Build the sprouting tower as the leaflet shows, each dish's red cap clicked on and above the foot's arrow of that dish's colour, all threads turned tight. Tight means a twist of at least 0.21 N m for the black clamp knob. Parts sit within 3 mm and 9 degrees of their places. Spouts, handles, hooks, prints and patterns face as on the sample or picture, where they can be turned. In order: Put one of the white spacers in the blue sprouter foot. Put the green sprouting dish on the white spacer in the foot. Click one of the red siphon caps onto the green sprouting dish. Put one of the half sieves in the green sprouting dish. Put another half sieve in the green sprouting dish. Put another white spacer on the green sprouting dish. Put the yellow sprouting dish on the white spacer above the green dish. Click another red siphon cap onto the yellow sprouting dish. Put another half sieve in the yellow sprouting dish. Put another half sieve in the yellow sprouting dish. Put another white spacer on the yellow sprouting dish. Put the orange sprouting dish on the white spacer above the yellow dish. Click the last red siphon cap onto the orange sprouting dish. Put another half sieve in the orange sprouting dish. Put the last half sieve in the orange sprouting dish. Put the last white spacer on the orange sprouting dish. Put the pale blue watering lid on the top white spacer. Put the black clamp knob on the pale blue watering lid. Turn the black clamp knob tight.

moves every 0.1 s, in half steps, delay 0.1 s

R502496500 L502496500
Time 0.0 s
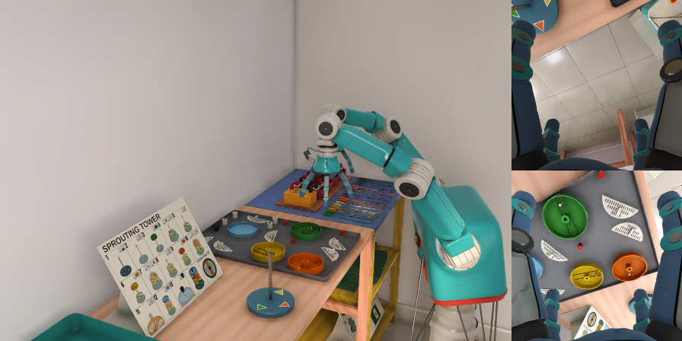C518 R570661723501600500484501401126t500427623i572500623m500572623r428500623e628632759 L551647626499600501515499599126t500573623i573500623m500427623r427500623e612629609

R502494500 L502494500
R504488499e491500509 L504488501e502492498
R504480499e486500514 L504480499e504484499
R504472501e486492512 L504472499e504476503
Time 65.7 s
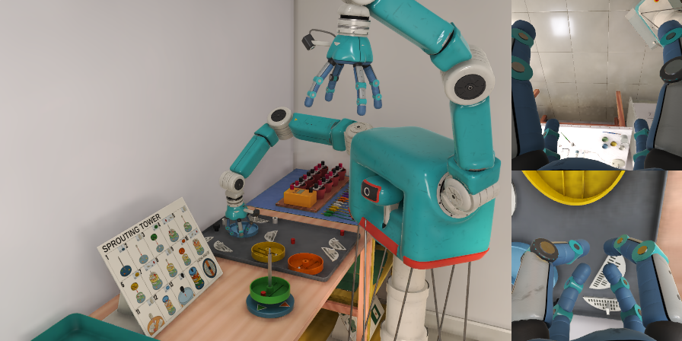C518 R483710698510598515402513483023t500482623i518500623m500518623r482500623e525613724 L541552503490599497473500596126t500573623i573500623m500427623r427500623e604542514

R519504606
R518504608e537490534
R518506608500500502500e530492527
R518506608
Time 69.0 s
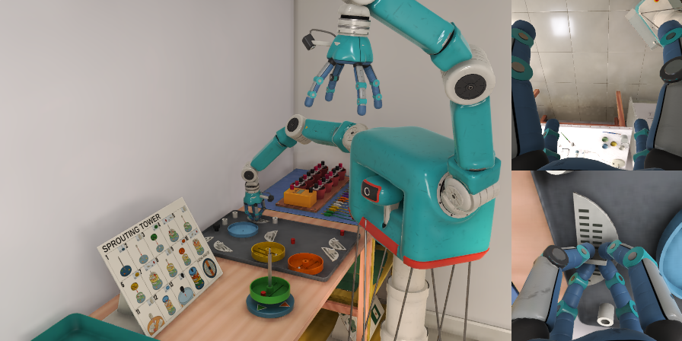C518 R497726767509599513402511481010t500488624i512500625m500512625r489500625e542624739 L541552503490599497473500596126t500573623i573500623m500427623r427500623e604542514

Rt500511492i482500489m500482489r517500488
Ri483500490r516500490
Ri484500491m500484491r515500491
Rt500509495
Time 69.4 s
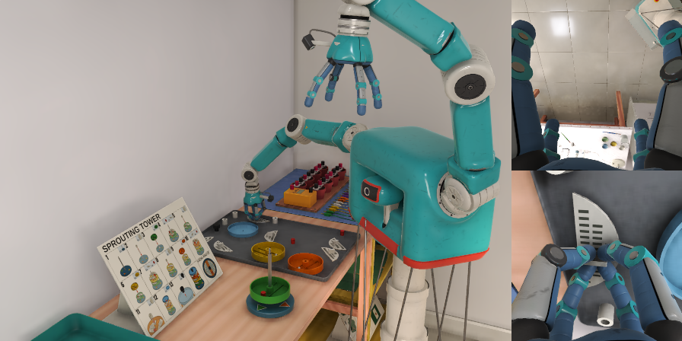C518 R497726767509599513402511481007t500490622i510500623m500510623r490500622e542624739 L541552503490599497473500596126t500573623i573500623m500427623r427500623e604542514

hold
R502496500
R502482500e500482500
R502466498
R503450490500498500500
R509444477498494500500
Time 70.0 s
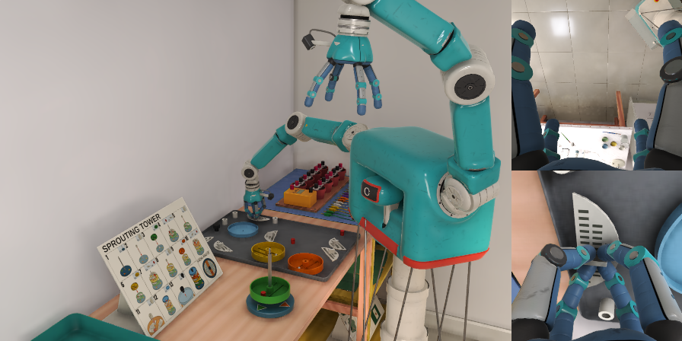C518 R497723767508599513402511481007t500489622i510500623m500510623r490500622e542620740 L541552503490599497473500596126t500573623i573500623m500427623r427500623e604542514

R515456450498486500500
R524476421498480500500
R528488403498476500500
R530490395496472499500
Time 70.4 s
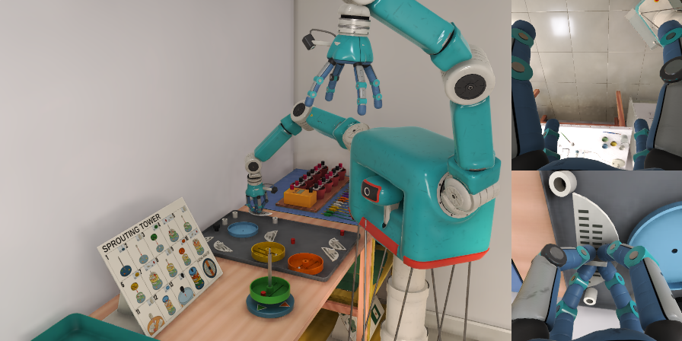C518 R500714757507599513405511472007t500489622i510500623m500510623r490500622e548610742 L541552503490599497473500596126t500573623i573500623m500427623r427500623e604542515

R528490393496472499500
R530490393496472499500
R530490393498472500500
R530488393498472500500e487494492
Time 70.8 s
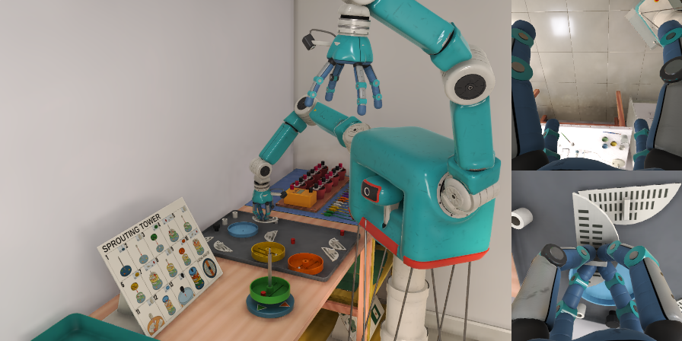C518 R506712733504599512413509452007t500489622i510500623m500510623r490500622e551606743 L541552503490599497473500596126t500573623i573500623m500427623r427500623e604542514

R528488393498472500500
R530490393498472500500
R530492393498472500500
R530490393498472500500
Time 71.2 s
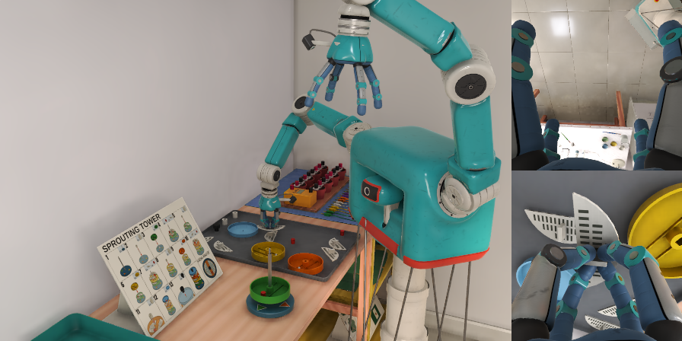C518 R512710710501599512425509435007t500489622i510500623m500510623r490500622e547606741 L541552503490599497473500596126t500573623i573500623m500427623r427500623e604541514

R530490393498472500500
R528488391498472500500
R528488393500472500500e435524448
R530490395500472500500
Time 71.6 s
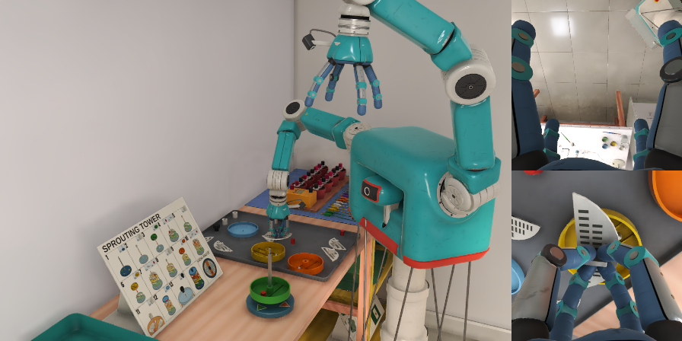C518 R518708686499599510441508420007t500489622i510500623m500510623r490500622e537611736 L541552503490599497473500596126t500573623i573500623m500427623r427500623e604541514

R530490395500472502500
R530490393500472502500
R528488393500472500500
R528488393500472500500e441528396
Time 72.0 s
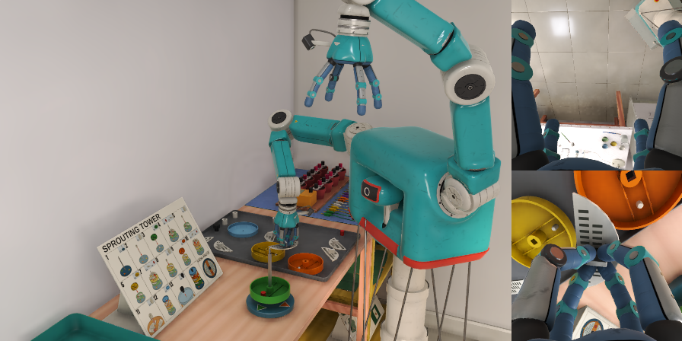C518 R524706663495599510459507409007t500489622i510500623m500510623r490500622e522617721 L541552503490599497473500596126t500573623i573500623m500427623r427500623e604542514

R528490393500472502500e446520387
R528490393502472502500e455520380
R522490392502472500500
R512490391500472500500
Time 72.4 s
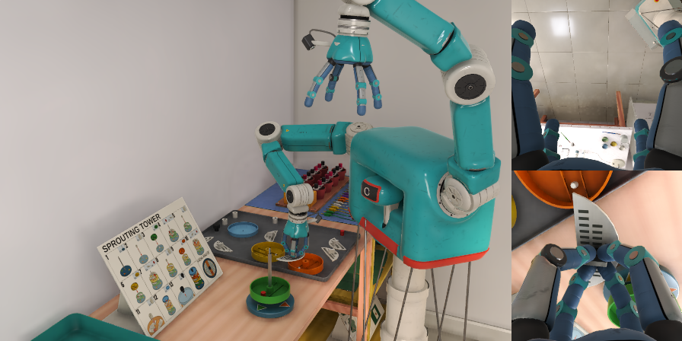C518 R530704639493599509479508403007t500489622i510500623m500510623r490500622e510622697 L541552503490599497473500596126t500573623i573500623m500427623r427500623e604541514

R498492391500470502500
R481494394502470502500
R464496400502470500500
R454498412502474500500
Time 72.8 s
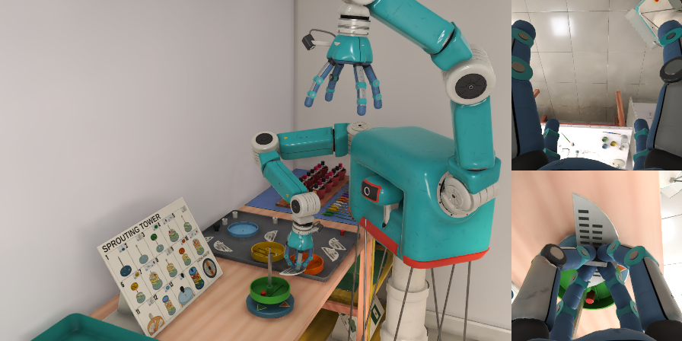C518 R529703615490599509501509400007t500489622i510500623m500510623r490500622e507624673 L541552503490599497473500596126t500573623i573500623m500427623r427500623e604541514

R455506435500480502500
R463514460500486502500
R474520486500492502500
R483522504
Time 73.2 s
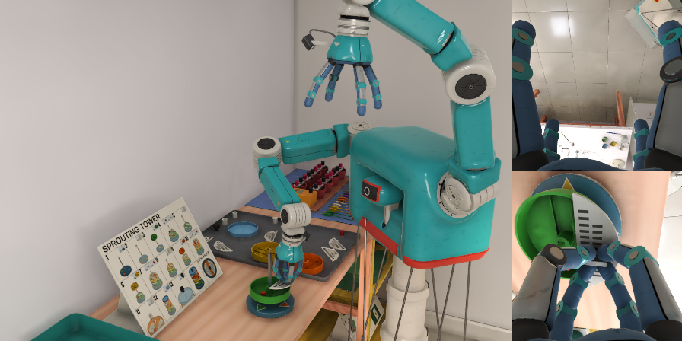C518 R519705601488599508516510402007t500489622i510500623m500510623r490500622e508625662 L541552503490599497473500596126t500573623i573500623m500427623r427500623e604541514

R493514507
hold
hold
hold
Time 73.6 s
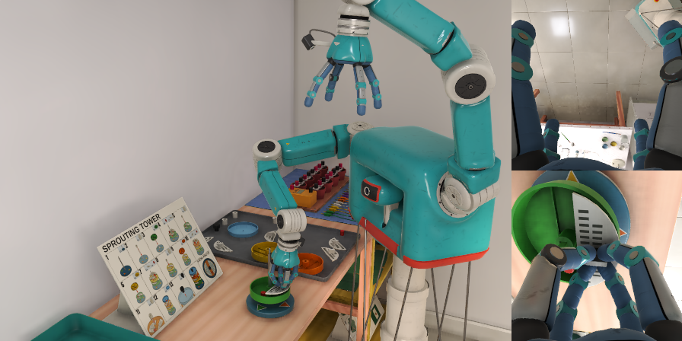C518 R517708601488599508518510402007t500489622i510500623m500510623r490500622e508627662 L541552503490599497473500596126t500573623i573500623m500427623r427500623e604541514

R496504501500502500500
R492510503502504500500t500510494m501485491
R495518503m501485491
R500522500m501485491e503512494
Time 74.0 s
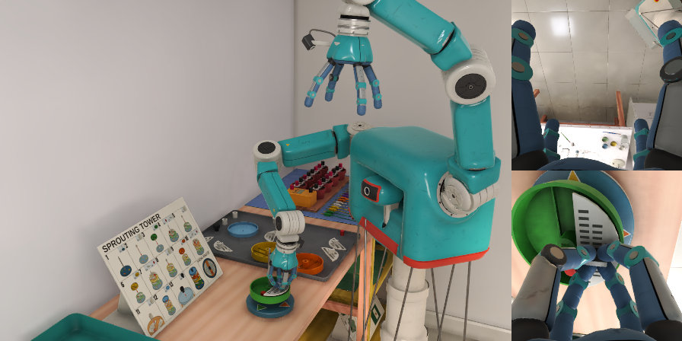C518 R516710601488599509516511402007t500490622i510500623m500510623r490500622e508628662 L541552503490599497473500596126t500573623i573500623m500427623r427500623e604541514

R502520500m501485491e503510494
R502516500t500507496i488500494m501488494r511500494e503510496
R502508500t500503499i496500498m500496498r504500498e500504498
Rt500499500i501500500m500501500r499500500
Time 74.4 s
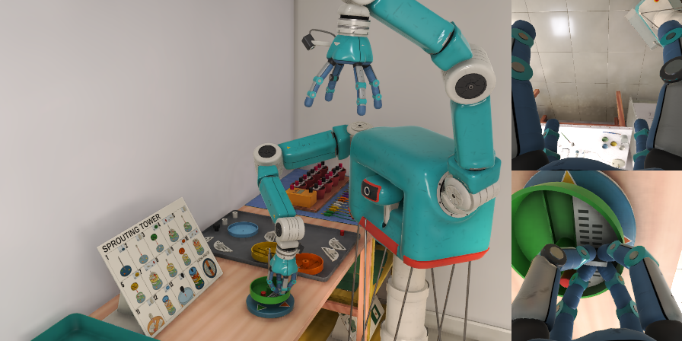C518 R516715601488599509516511402008t500489622i510500623m500510623r490500623e509631661 L541552503490599497473500596126t500573623i573500623m500427623r427500623e605541514

Rt500498500i502500500m500502500r498500500
Rt500497500i503500500m500503500r497500500
Rt500497500i504500500m500504500r497500500
Rt500497500r497500500
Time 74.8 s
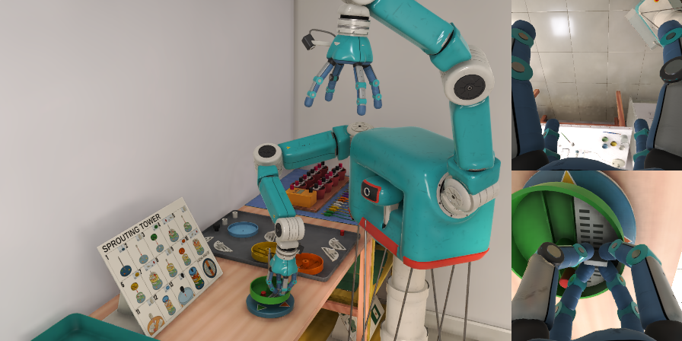C518 R516715601488599509516511402013t500486623i512500623m500512623r487500623e508630661 L541552503490599497473500596126t500573623i573500623m500427623r427500623e604542515

Ri504500500m500504500
Rt500500499
Ri504500501m500504501
Rt500501500i505500501m500504501
R502496500m500505501
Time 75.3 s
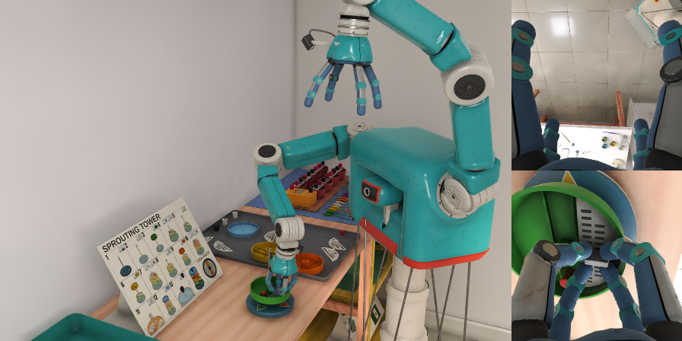C518 R516715601488599509516511402015t500485622i514500622m500513622r485500623e508630661 L541552503490599497473500596126t500573623i573500623m500427623r427500623e604542515

R502494500
R502494498i504500502m500504502
hold
hold
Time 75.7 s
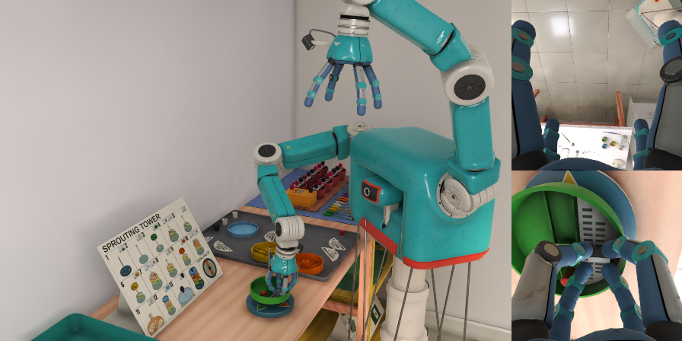C518 R516714601488599509516511402018t500485622i516500622m500516622r485500623e508630661 L541552503490599497473500596126t500573623i573500623m500427623r427500623e604542515

R502498500
R504496501
R506484499
R511470496498500500500t500499500
R523458497i501500500m500501500r499500500
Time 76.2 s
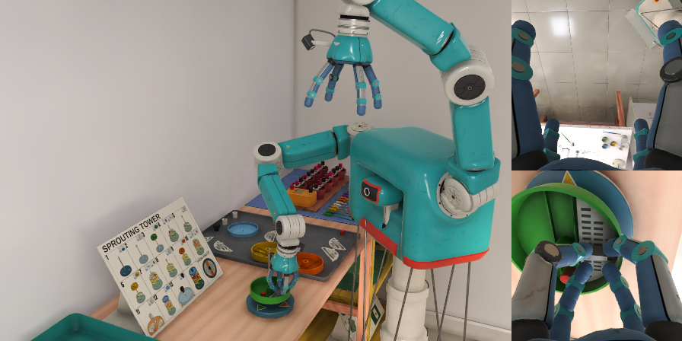C518 R517712601488599509516511402019t500485622i518500623m500517624r485500623e508629661 L541552503490599497473500596126t500573623i573500623m500427623r427500623e604542515

R538456506500498498500t500498501i500500499r498500500
R554470534501496496500m500500499
R563484566499492494500
R560494588497490493500t500499500r499500500
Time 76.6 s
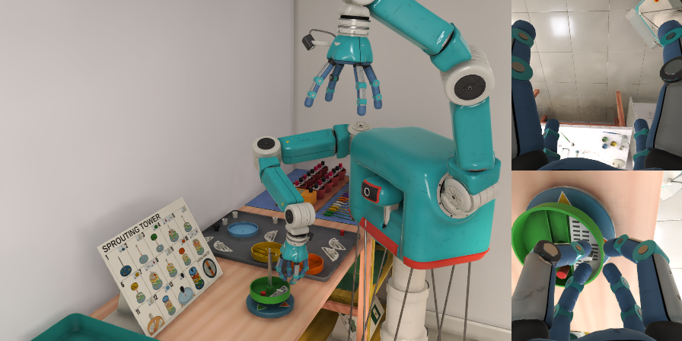C518 R526705605490599508519510402021t500483623i518500623m500518623r483500623e507625663 L541552503490599498473500596126t500573623i573500623m500427623r427500623e604542515

R550498598497490492500i500500501
R529502603499492492500
R508504608499492492500
R492508612499490492500e521478620
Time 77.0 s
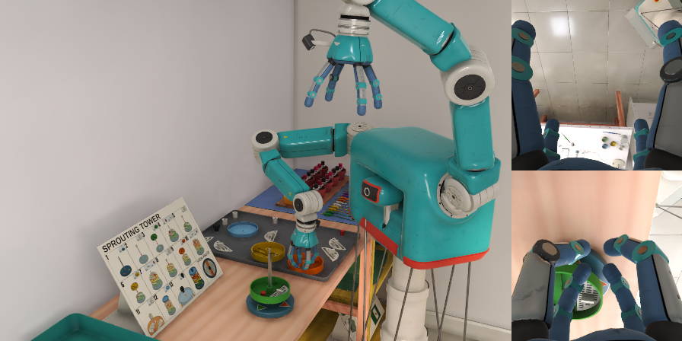C518 R534705630495600505527506404022t500483623i518500623m500518623r483500623e508624688 L541552503490599498473500596126t500573623i573500623m500427623r427500623e604542515

R480508610497490492500e533470618
R474508607497490492500e542464613
R470510607499492494500
R470508607499492494500
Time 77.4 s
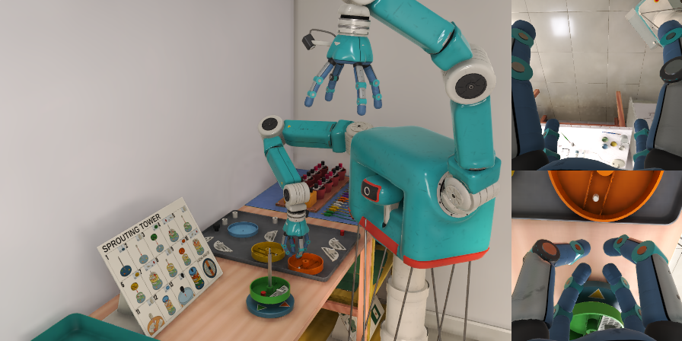C518 R530708651500600503533503406022t500482623i518500623m500518623r483500623e514618708 L541552503490599497473500596126t500573623i573500623m500427623r427500623e605541514

R470508607497492493500
R472508607497490493500
R472508607497490493500
R472510607497490493500
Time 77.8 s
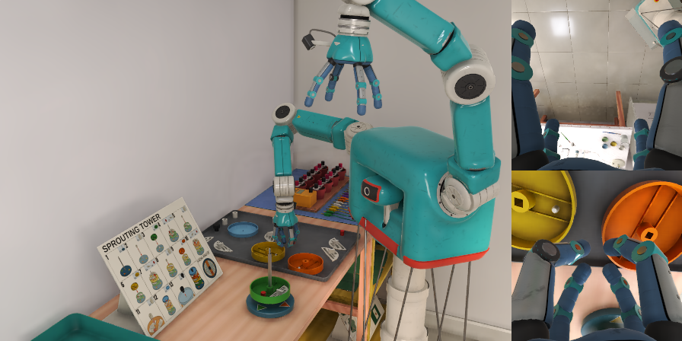C518 R523710674505600501539499408022t500482623i518500623m500518623r483500623e528611728 L541552503490599497473500596126t500573623i573500623m500427623r427500623e604541514

R470510607497490493500
R470508607497490493500
R470508607497490493500
R472508607497490493500
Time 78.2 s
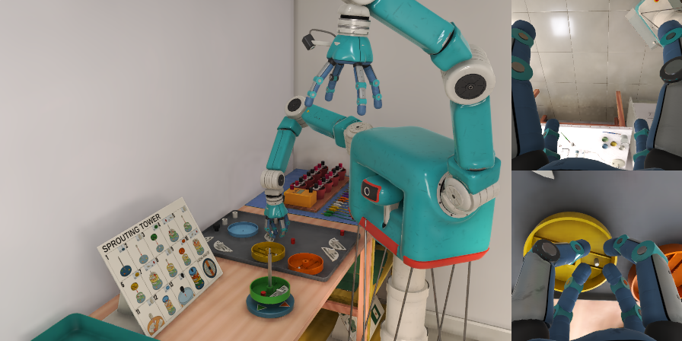C518 R517712698510600499545495411022t500482623i518500623m500518623r483500623e541606738 L541552503490599497473500596126t500573623i573500623m500427623r427500623e604541514

R470508607497490495500
R473508601497490495500e509500505
R474506591497492495500
R480504568496494497500
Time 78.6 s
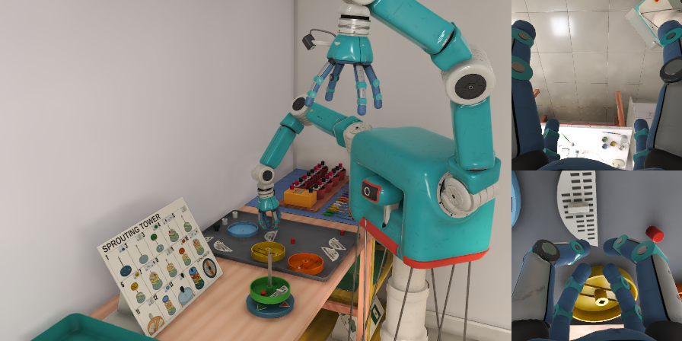C518 R511715721514599497551490414022t500482623i518500623m500518623r483500623e546606741 L541552503490599497473500596126t500573623i573500623m500427623r427500623e604541514

R490502543498494498500
R495500521
R499498506
hold
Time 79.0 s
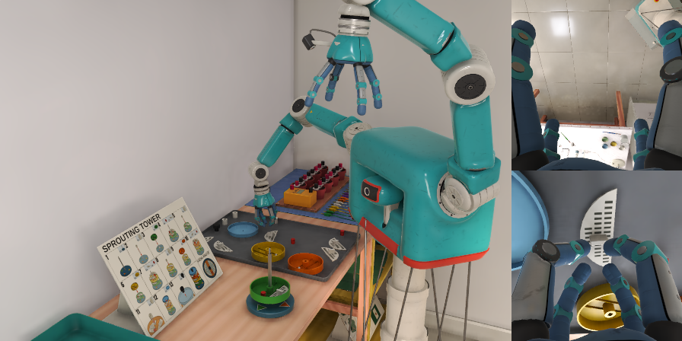C518 R509716729516599496553488416022t500482623i518500623m500518623r483500623e546607741 L541552503490599497473500596126t500573623i573500623m500427623r427500623e604542514

hold
R504510499
R507522497
R509532495
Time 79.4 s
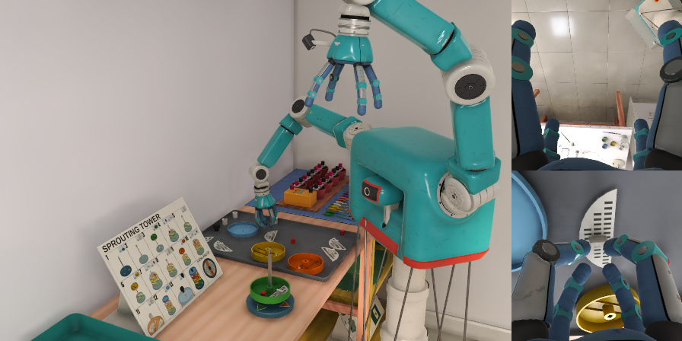C518 R509718729516599496553488416022t500482623i518500623m500518623r483500623e546607741 L541552503490599497473500596126t500573623i573500623m500427623r427500623e604542514

R507534495
R507530497
R504522501
R504512501
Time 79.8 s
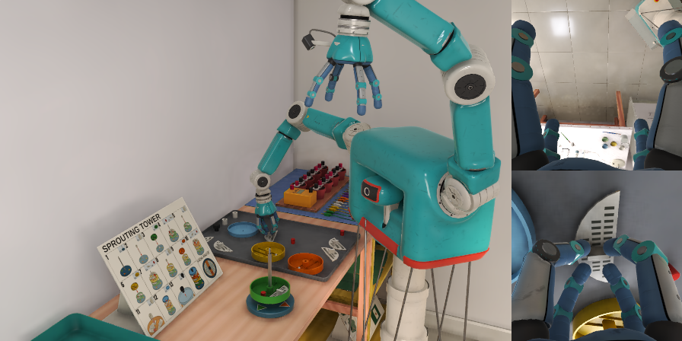C518 R511725728516599496553488416022t500482623i518500623m500518623r483500623e543611740 L541552503490599497473500596126t500573623i573500623m500427623r427500623e604542514

hold
hold
Rt500504500i495500500m500497501r504500500
Rt500505500i494500500m500496501
Rt500505500i494500500m500495500r505500500
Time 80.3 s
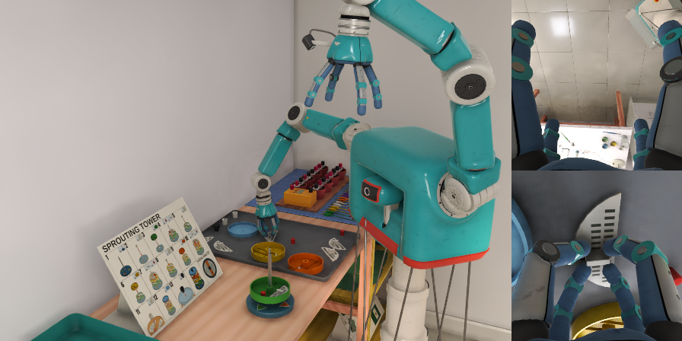C518 R511726728516599496553488416021t500483623i517500624m500517623r483500623e542613739 L541552503490599497473500596126t500573623i573500623m500427623r427500623e604542514

Rt500505500i494500500m500494500r505500500
Rt500505500i494500499m500494499r505500500
Rt500501500m500496500r501500500
Rt500504497i492500496m500493496r507500496
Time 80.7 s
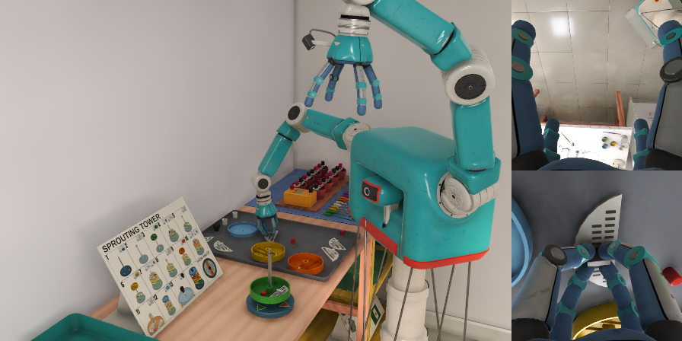C518 R511726728516599496553488416011t500489624i511500624m500513624r487500624e542613739 L541552503490599497473500596126t500573623i573500623m500427623r427500623e604542514

Rt500508494i487500492m500487492r513500492
Rt500512493i483500489m500483489r517500490
hold
Rt500510495m500485491r515500492
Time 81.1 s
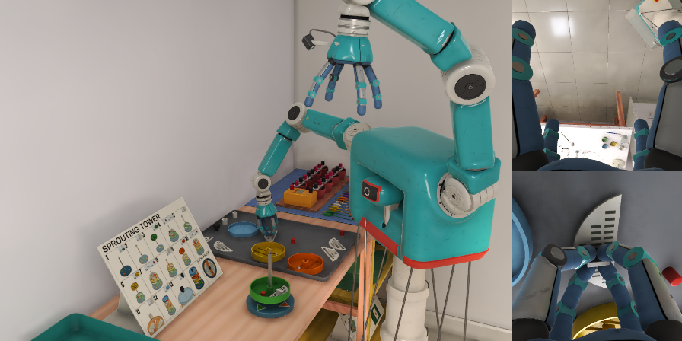C518 R511726728516599496553488416008t500490622i510500623m500511623r489500622e542613739 L541552503490599497473500596126t500573623i573500623m500427623r427500623e604542514

hold
hold
R500482500
R500466498
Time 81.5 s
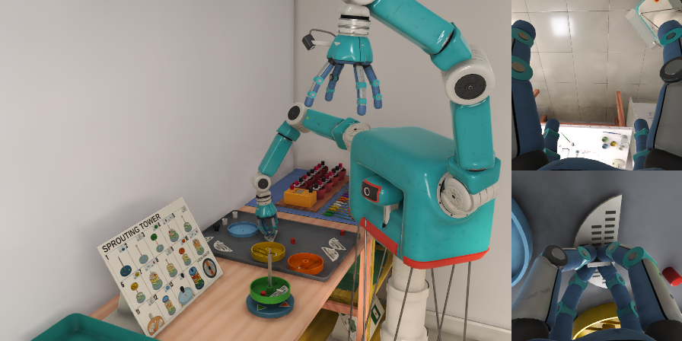C518 R511726728516599496553488416007t500490622i509500623m500511623r489500622e542613739 L541552503490599497473500596126t500573623i573500623m500427623r427500623e604542514

R499450490
R498442475500502502500
R496454445500506500500e501474496
R492472416500510500500
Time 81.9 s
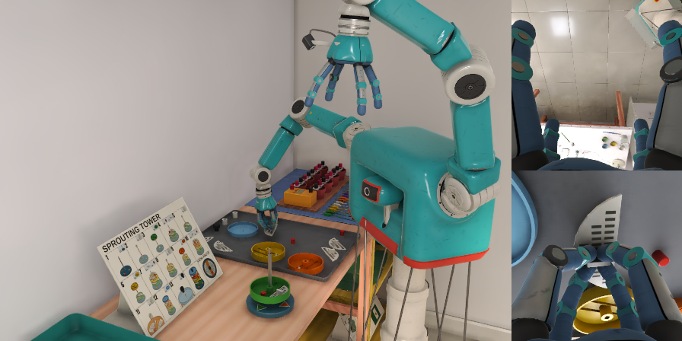C518 R510716725515599496553489416007t500490622i509500623m500511623r489500622e546607741 L541552503490599497473500596126t500573623i573500623m500427623r427500623e604542514

R488482401502510500500
R487486395500510500500
R488488391500510500500
R489486393500512500500
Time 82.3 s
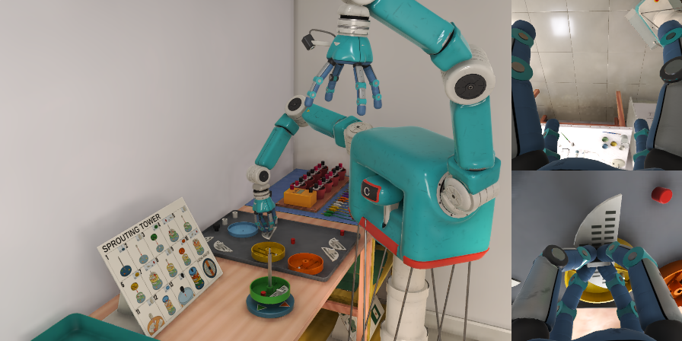C518 R508712705515599496546489412007t500490622i509500623m500511623r489500622e540606737 L541552503490599497473500596126t500573623i573500623m500427623r427500623e604541514

R489486393500512500500e446508454
R488486391500510500500e445502447
R487486393500510500500
R489486393500512500500
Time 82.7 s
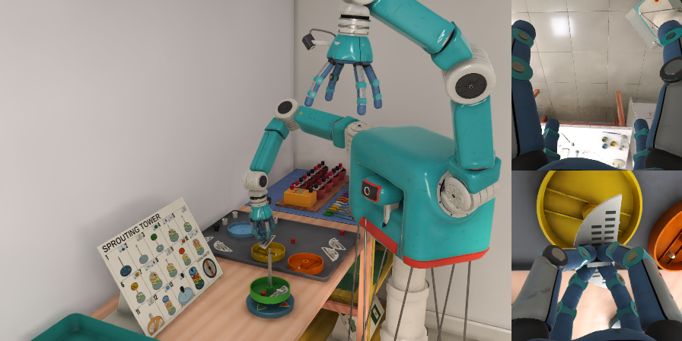C518 R505710681514599495539490409007t500490622i509500623m500511623r489500622e529607728 L541552503490599497473500596126t500573623i573500623m500427623r427500623e604541514

R488484391500512500500
R489486393500510500500
R487486393498510500500e455508423
R487486393498512500500
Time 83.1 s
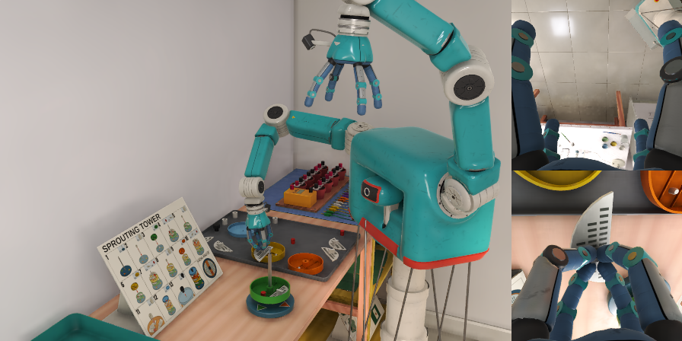C518 R502707658514599494531490406006t500491622i509500622m500510622r490500622e518610714 L541552503490599497473500596126t500573623i573500623m500427623r427500623e604542515

R489486393500512500500i486500491r515500491
R489486393500510500500
R489486393500510500500e475508411
R491488398500510500500
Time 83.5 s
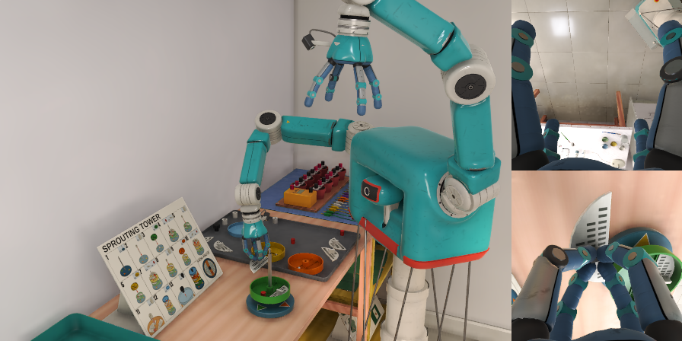C518 R499705634514599493523489403007t500491622i509500622m500510622r490500622e510612696 L541552503490599497473500596126t500573623i573500623m500427623r427500623e604541514

R496498415500508502500
R505508440500506502500
R511516465
R513520484
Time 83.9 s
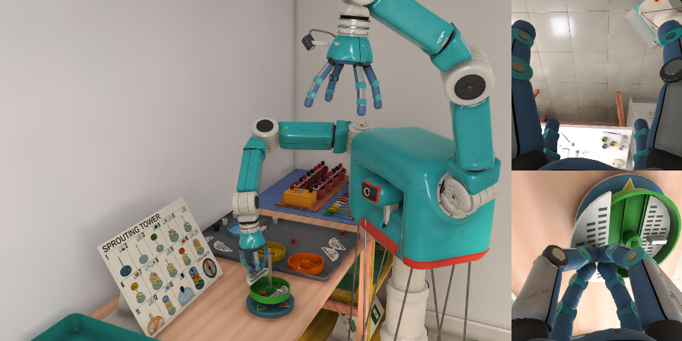C518 R498705615514599492517490402007t500491622i509500622m500510622r490500622e507614680 L541552503490599497473500596126t500573623i573500623m500427623r427500623e604542515

R509514495
hold
Ri486499492m499486492r515499491
hold
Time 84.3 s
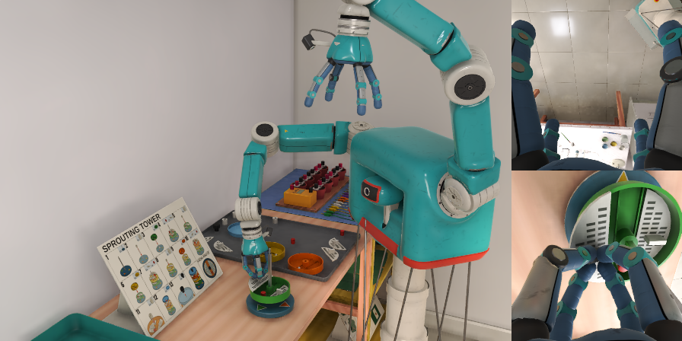C518 R500708613513599492517490402007t500490622i509500622m500510622r490500622e506617678 L541552503490599497473500596126t500573623i573500623m500427623r427500623e604542515

R502500500
R500502502
R499506504
R497510504
R499512504t500507496i490499495m499489494r511499494
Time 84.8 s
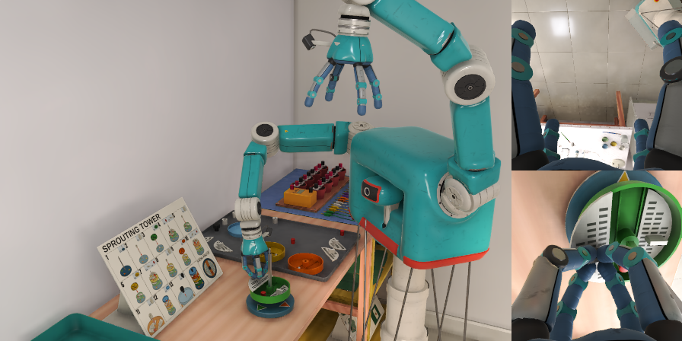C518 R499708613513599492517490402007t500491622i509500622m500510622r490500622e506617678 L541552503490599497473500596126t500573623i573500623m500427623r427500623e604542514

Rt500503499i496500498m500496498r504500498
Rt500499500i501500500m500501500r499500500
Rt500498500i502500500m500502500r498500500
Rt500497499i504500500m500504500r497500499
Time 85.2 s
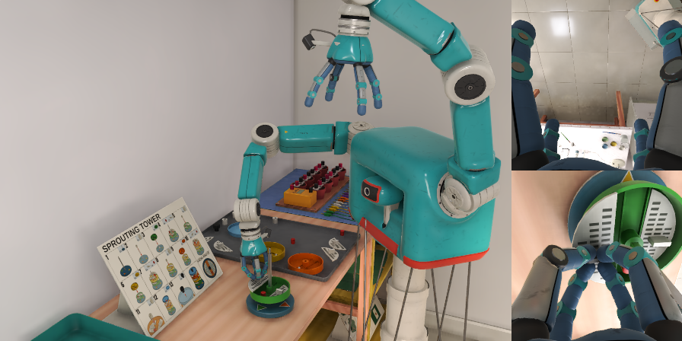C518 R499709614513599492517489402008t500489623i509500622m500510622r488500623e506618678 L541552503490599497473500596126t500573623i573500623m500427623r427500623e604542514

Rt500496499i505500500m500505500r497500499
Rt500494500i507500501m500507501r495500500
Ri507500501m500507501
Rt500498501i504500501m500503501
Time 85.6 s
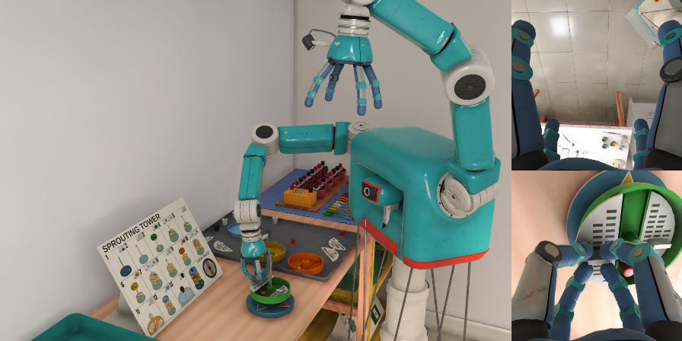C518 R499710614513599492517490402017t500485622i514500622m500515622r485500622e506618678 L541552503490599497473500596126t500573623i573500623m500427623r427500623e604542514

hold
Rm500499500
Rm500499500
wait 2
R502500498
R503502496498502502500t500505500i496500500m500496500r503500500
Ri495500500r504500500
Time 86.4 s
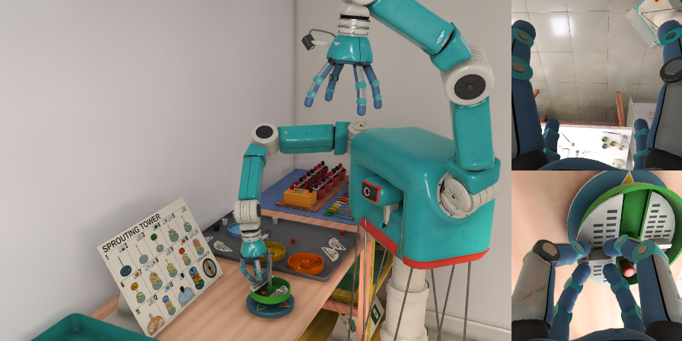C518 R499710613513599492517490402022t500483623i518500623m500518623r482500623e506618678 L541552503490599497473500596126t500573623i573500623m500427623r427500623e604542515

Rt500505500i495500500m500495500r504500500
R502498500t500505500i495500500m500495500r505500500
Rt500505500i495500500m500495500r505500500
Ri494500500m500495500r505500500
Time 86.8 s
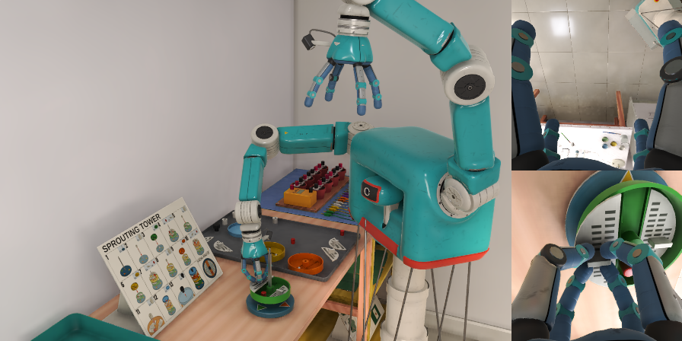C518 R499710613513599491516489402012t500488624i513500623m500513623r486500623e506619678 L541552503490599497473500596126t500573623i573500623m500427623r427500623e604542515

Rt500503498i496500498m500497498r503500498
Rt500507496i491500495m500490495r509500495
Rt500511493i485500490m500485490r515500491
Rt500512493i484500490m500483490r516500491
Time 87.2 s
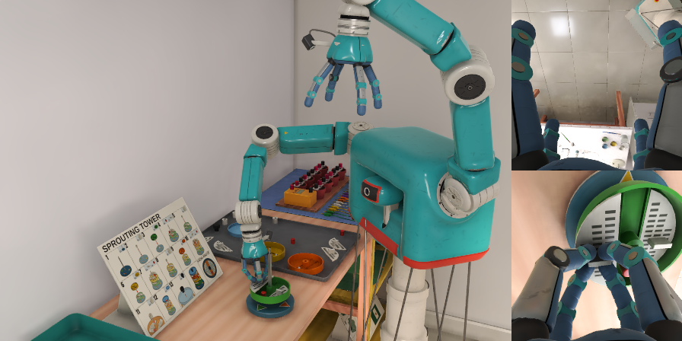C518 R499710613513599491516489402008t500490623i511500624m500512623r487500623e506619678 L541552503490599497473500596126t500573623i573500623m500427623r427500623e604542514

Ri485500491
Rm500485491
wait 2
R502492500
R504486501500502500500
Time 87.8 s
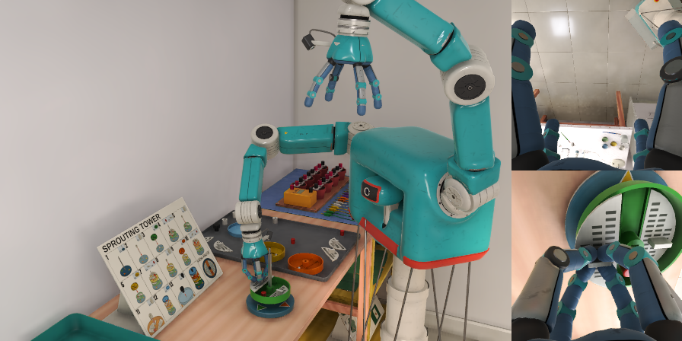C518 R499710613513599491516489402006t500491623i510500622m500511622r489500622e506619678 L541552503490599497473500596126t500573623i573500623m500427623r427500623e604542514

R504486501500504500500
R506490501500506500500e499488494
Re500488498
hold
